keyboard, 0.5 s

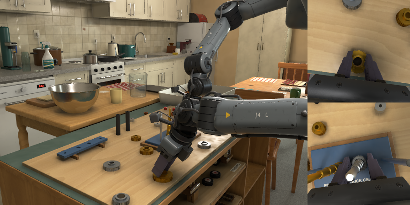R 88 373 1046, -38 88 28, 58 0 82, 41. L 26 383 739, -38 88 27, 58 0 82, 31. Base. Camera 425, 0 25 97, 100 -1 0

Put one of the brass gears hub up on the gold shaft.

R> d28 r35 s14 z6 L> d3 r31 w13 x13
